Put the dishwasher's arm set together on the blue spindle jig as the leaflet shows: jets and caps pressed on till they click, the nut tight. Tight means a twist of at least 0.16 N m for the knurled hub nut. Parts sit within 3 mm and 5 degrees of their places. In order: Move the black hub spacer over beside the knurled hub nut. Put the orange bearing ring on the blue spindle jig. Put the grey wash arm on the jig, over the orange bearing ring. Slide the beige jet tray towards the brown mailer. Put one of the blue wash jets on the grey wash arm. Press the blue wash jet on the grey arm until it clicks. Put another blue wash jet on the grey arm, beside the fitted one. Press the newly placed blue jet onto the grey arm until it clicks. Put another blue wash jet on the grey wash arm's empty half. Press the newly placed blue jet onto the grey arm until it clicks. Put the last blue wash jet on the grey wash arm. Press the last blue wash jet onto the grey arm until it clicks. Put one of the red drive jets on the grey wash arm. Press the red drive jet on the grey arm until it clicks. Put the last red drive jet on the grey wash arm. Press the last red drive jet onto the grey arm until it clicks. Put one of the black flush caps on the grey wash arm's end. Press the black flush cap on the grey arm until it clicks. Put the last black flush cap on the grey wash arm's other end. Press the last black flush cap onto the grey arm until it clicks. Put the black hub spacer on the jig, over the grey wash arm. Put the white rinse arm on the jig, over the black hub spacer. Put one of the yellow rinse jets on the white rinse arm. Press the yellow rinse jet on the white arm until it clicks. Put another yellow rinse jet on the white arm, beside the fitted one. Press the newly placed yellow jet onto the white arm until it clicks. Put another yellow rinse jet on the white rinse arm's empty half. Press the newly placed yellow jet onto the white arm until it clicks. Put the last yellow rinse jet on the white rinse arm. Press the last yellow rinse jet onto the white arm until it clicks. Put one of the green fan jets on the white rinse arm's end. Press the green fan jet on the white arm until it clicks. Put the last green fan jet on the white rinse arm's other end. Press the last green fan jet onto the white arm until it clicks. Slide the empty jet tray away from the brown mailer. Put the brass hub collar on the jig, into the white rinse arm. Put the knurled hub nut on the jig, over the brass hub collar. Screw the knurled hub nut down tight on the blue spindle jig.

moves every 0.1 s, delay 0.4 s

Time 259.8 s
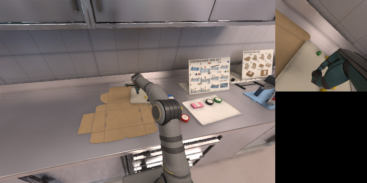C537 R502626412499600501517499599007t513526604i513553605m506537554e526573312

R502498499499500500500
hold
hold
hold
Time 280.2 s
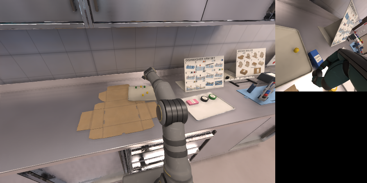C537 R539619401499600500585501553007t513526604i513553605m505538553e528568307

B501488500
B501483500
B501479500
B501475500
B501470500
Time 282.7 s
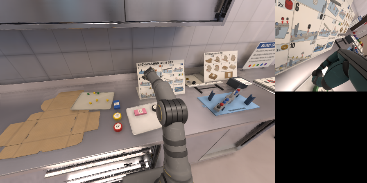C537 R539619401500600500585501553007t513526604i513553605m505538553e524568306

B503426501
B503427501
B503428500
B502430500
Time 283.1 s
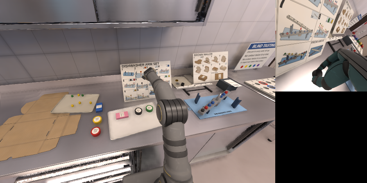C537 R539619401499600500585501553007t513526604i513553605m505538553e524568306

B502432500
B502434500
B503436501
Rt502509497 B503439501
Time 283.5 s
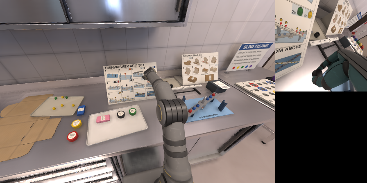C537 R539619401499600500585501553007t513526604i513553605m505538553e524568306

B502442500
B502445500
B502448500
B502452500
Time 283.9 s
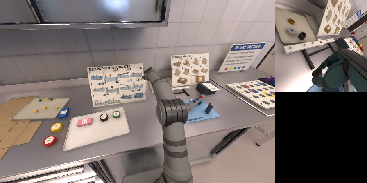C537 R539619401499600500585501553007t513526604i513553605m505538553e528568307

B502456501
B501460501
B501464500
B501469500
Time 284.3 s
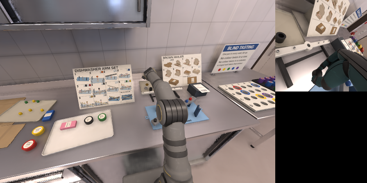C537 R539619401499600500585501553007t514526603i513553605m505538553e527568307

B501473500
B501478500
B501482500
B501487500
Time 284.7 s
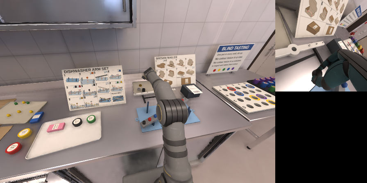C537 R538619401499600500585501553007t514526603i513553605m505538553e527568307

B500492500
hold
Rt500509498
hold
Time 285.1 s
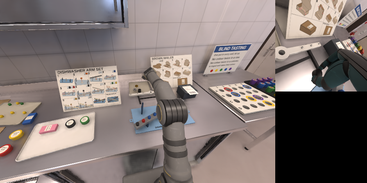C537 R539619401499600500585501553007t514526603i513553605m505538553e527568307

hold
hold
R511500497500502500500
R524500493500505500500
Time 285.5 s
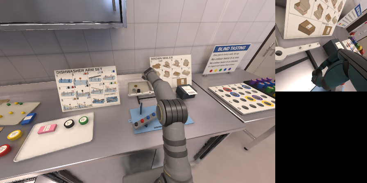C537 R539619401500600500585501553007t514526604i513553605m505538553e528568307

R540500489500510500500
R550501486500513500500
R557501484500516500500
R559501484500518500500
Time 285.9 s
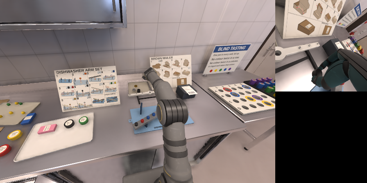C537 R540619401500600500586501552007t513526604i513553605m505538553e528568307

R560501483500519500500
R558501484500518499500
R551501485500514499500
R541501488500510499500
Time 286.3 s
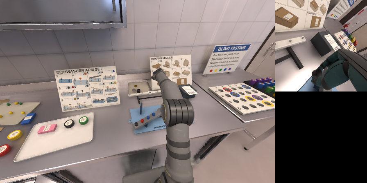C537 R557619396499600500593501538007t513526604i513553605m505538553e531566305

R525500493500506500500
R512500497
R504500499
hold
